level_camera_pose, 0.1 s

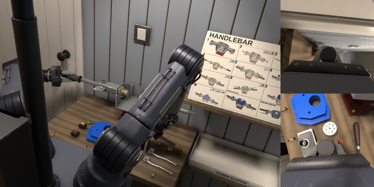R 83 802 969, -39 87 31, 63 0 78, 46. L -317 711 1361, 99 0 10, 0 -100 0, 30. Base. Camera 850, 4 50 86, 100 -9 0
R521700492461587531563500578046 L421678590599500510500400500030 B500500500

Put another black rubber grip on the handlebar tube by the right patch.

R521700492461587531563500578043
